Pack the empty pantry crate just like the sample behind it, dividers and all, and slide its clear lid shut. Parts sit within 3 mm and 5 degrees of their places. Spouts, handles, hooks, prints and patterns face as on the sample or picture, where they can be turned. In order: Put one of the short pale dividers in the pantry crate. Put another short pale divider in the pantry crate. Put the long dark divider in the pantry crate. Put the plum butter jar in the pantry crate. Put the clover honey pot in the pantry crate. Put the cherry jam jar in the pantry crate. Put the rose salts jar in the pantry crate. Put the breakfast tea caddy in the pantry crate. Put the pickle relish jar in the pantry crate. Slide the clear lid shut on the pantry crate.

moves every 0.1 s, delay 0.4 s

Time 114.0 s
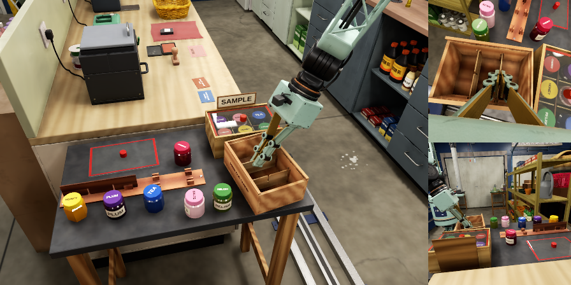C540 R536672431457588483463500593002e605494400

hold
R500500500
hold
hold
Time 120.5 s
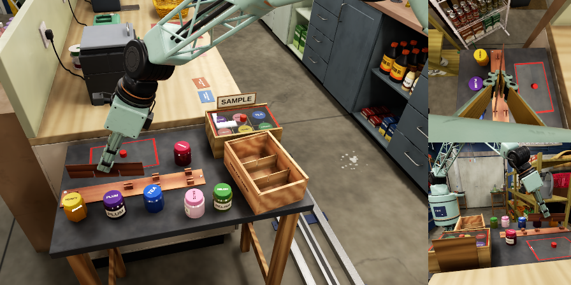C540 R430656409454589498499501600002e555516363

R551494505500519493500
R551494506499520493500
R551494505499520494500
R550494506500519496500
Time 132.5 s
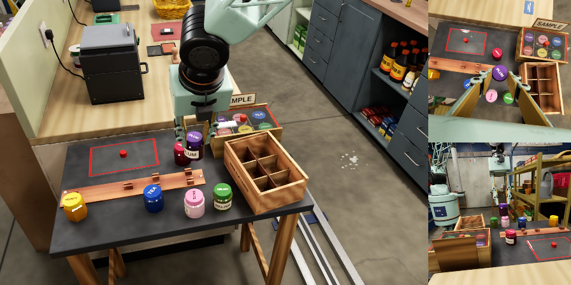C540 R491636415491593536598501521047e576479345

R549506524501519498500
R548510524501518499500
R545513522500517499500
R539513519500515499500
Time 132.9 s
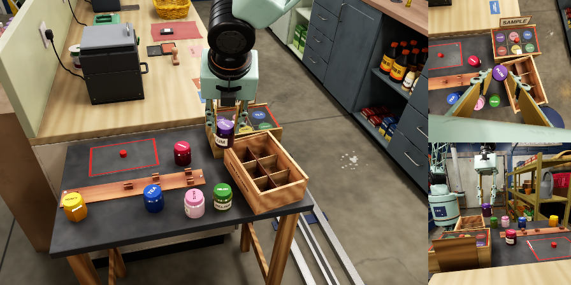C540 R512634425501593537600501494047e584474350

R528510514500511498500
R519507509500507498500
R509503504501504499500
hold
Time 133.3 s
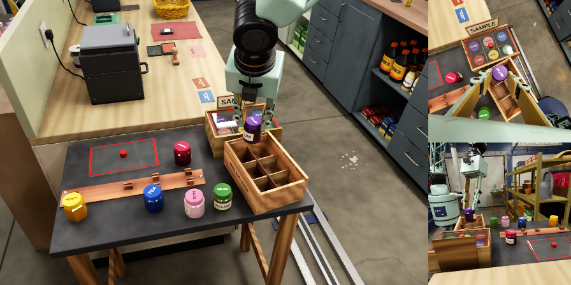C540 R531638435510593535595501470047e589474357

hold
hold
R500511500
R500523500
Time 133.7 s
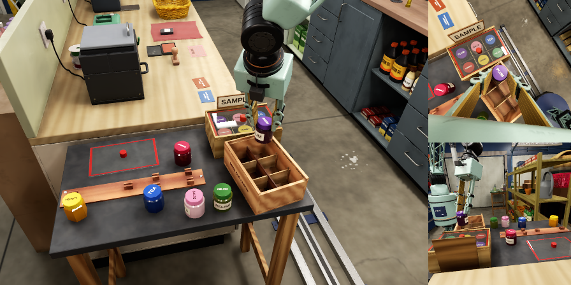C540 R538640438514593534592500461047e590475361

R500533500
R500534499500500500500
R500530499
R500526500
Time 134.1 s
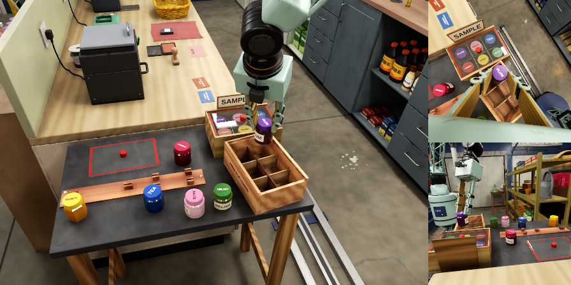C540 R538643438515593535592500461047e589476362

R500520500
R500518500
R500514500
R500510499
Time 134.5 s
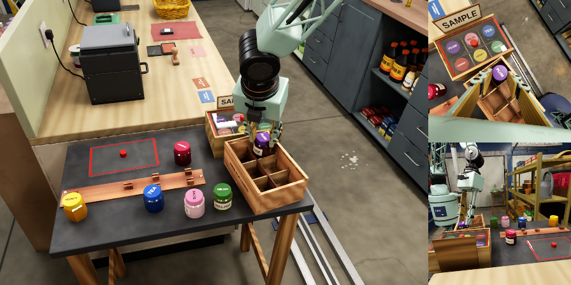C540 R538657438515593535592500461047e583484366

R501505499
hold
R500500500
hold
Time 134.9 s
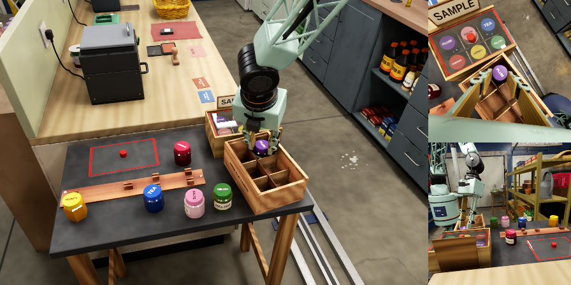C540 R538664438515593535592500461047e580488368

R500501500500500500510
R500501500500500500504
hold
hold
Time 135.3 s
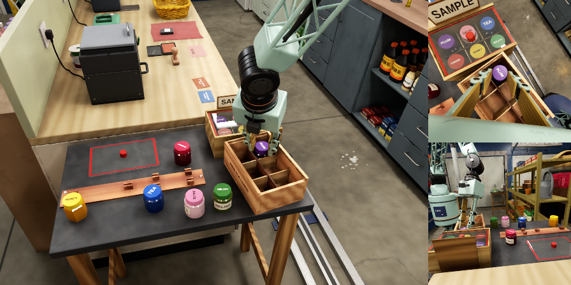C540 R538664438515593535592500461047e580489369

hold
hold
R500488500
R499475500500499500500
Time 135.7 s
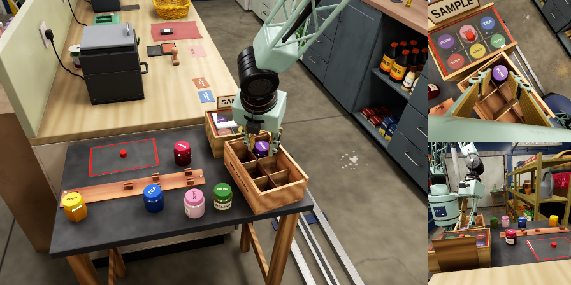C540 R538665438515593535592500461052e579489369

R493461497499495500500
R483460494498491500517
R467473487498488499500
R453490482498487499500
R445504479498487499500
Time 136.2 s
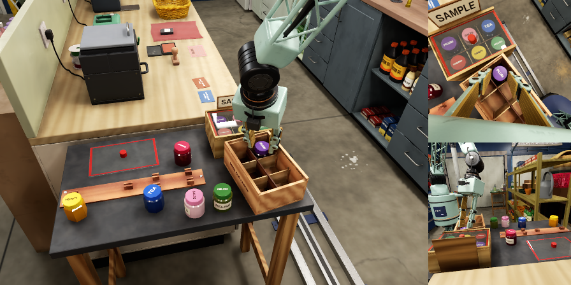C540 R538662438515593535592500461051e581486367

R445505479499487500500
R445504479499487501500
R444504479498487501500
R445504480498487501500
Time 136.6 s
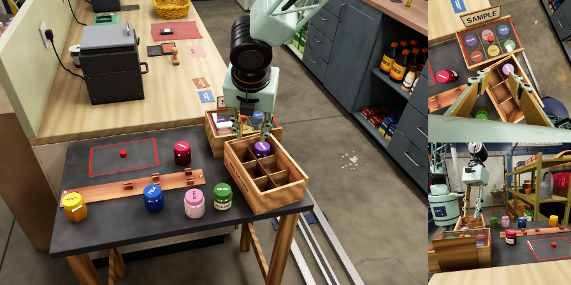C540 R526648433510593534597498476061e583481361

R445504480498486501500
R445504479498486502500
R444504479498486502500
R445504479498487502500
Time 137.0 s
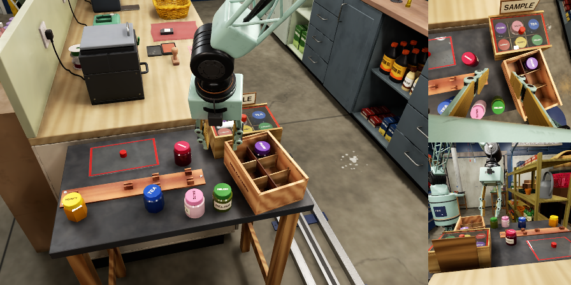C540 R506650425506594534600497492068e572488355

R445504479499487502500
R445504479499486502500
R445504479498486502500
R444505480498487502500
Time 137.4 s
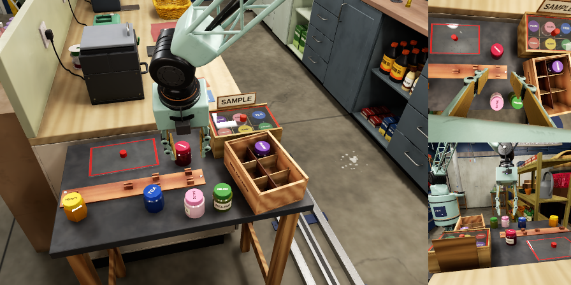C540 R480651416500595531599496513068e563495351

R445505480498487502500
R444505479498486502500
R444505480499486502500
R445505480499487502500
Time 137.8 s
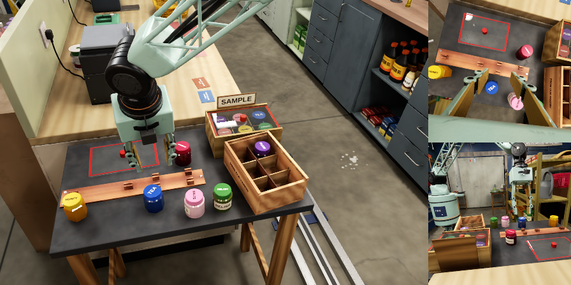C540 R458652407494596528595496532068e553505346

R445506479498487502500
R448506481498487503500
R453506484499488503500
R465505488499491503500
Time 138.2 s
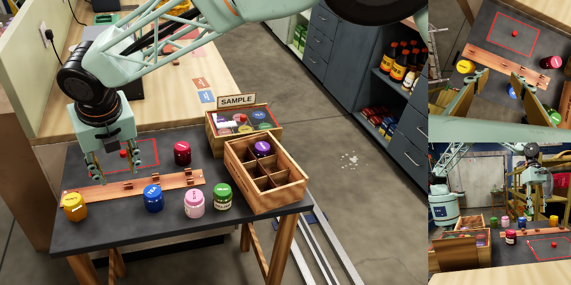C540 R435654398490597524587497549068e544520343

R476503492500494502500
R488502497
hold
hold
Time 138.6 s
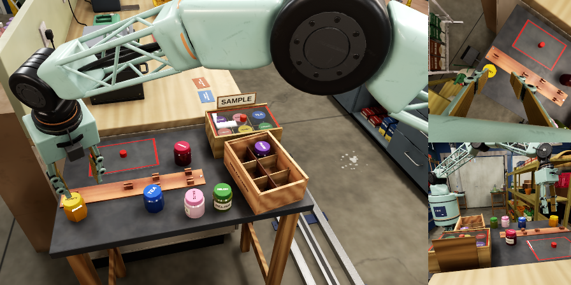C540 R415655390487597519577498563068e534539340

hold
R499507501
R499514502
R498519503
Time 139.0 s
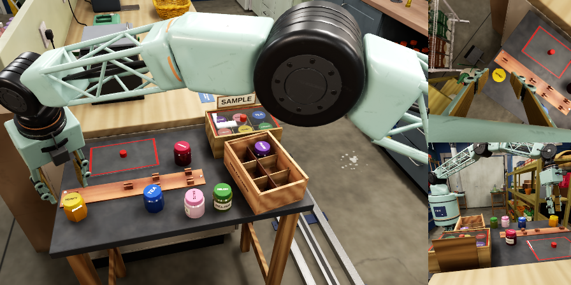C540 R408656387485597518574499567068e531547339

R498516502500499501500
R498513501
R500510501
R500507501
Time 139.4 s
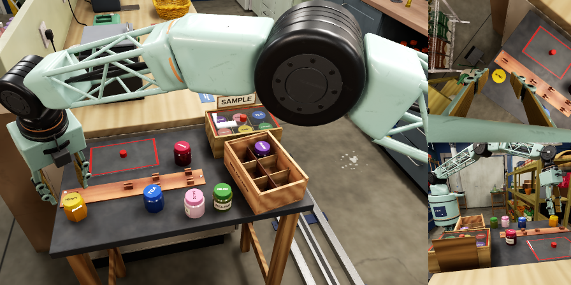C540 R408659388484597518574500567068e531548340

R500502500
hold
R500500500500500500471
hold
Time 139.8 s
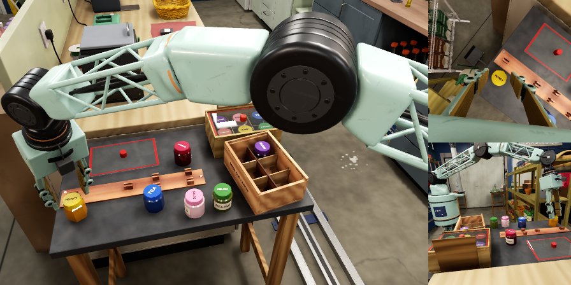C540 R407665388483597518573500568068e530551340

R500500500
hold
hold
hold
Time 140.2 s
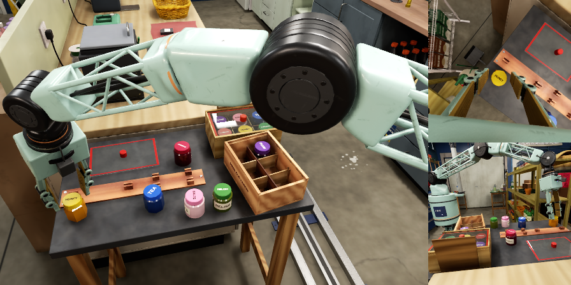C540 R407665388483597518573500568068e530551340

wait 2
R500488500500502500490
R502476501500504500500
R512464503500510500500
R524463506500515499500
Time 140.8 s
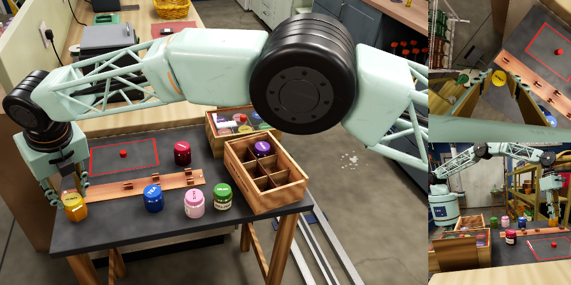C540 R407665388483597518573500568047e530551340

R539471509499517499500
R550482512499517499500
R556490514499517499500
R557489513499517498500
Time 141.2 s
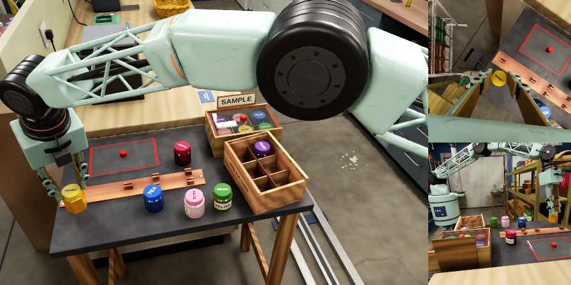C540 R410656389484597520580501560046e532545340

R556488513499518497500
R556489514499518496500
R556489514499518497500
R555490514499517497500
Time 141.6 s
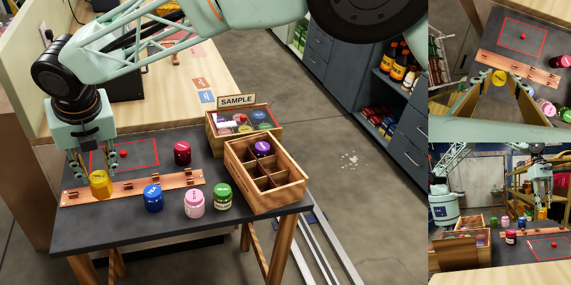C540 R427649394487597522591502542046e542521341

R555489515500517497500
R555490514499517497500
R556489514499518497500
R556489514499518498500
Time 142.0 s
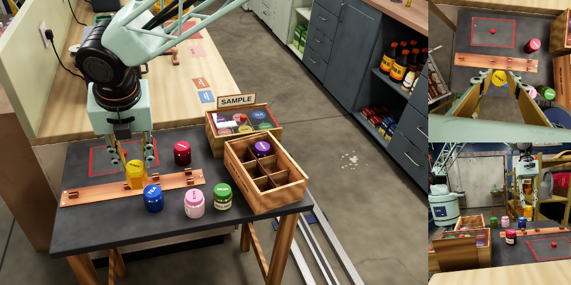C540 R454644400494597524599503515046e553504343

R555490514500518498500
R555492515500517498500
R556495514499517497500
R557497514499518497500
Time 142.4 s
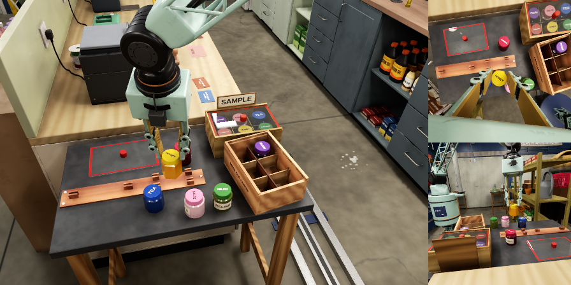C540 R477640406500597524600502491046e564492346

R556501514499518498500
R555504514500517498500
R551506514500516498500
R546506512500515498500
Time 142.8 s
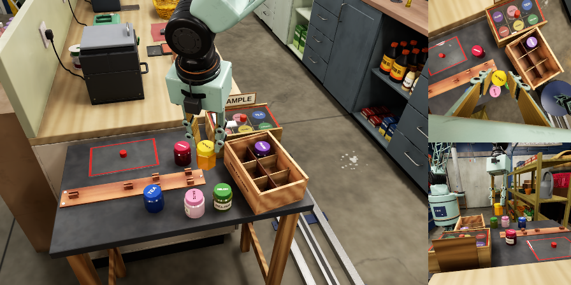C540 R500637412506597523595502467046e575482349

R535505510500511498500
R523503506499507498500
R510501503500504498500
hold
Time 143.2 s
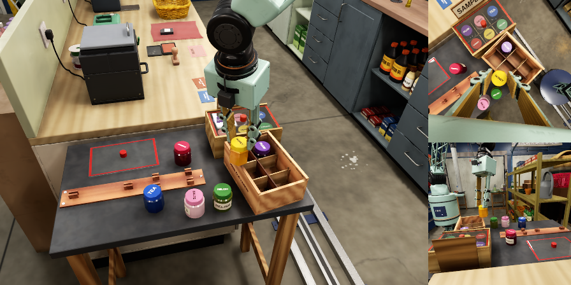C540 R522639417511597521584502446046e584476353

R499500500
hold
R500501500
R500510500
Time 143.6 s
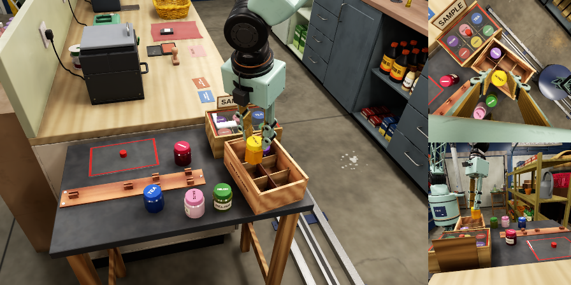C540 R530640419514597519579501438046e588474357

R500522500
R500532501
R500534500
R500530500
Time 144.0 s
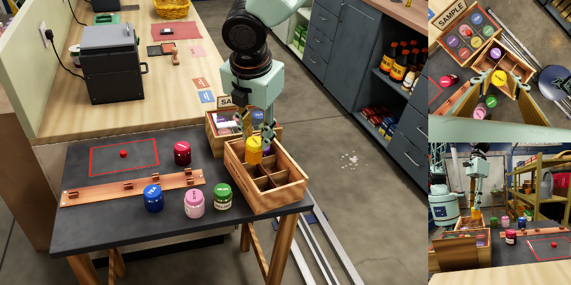C540 R530640419515597520579500438046e587475356

R500525500
R500520500
R500518500
R500514500
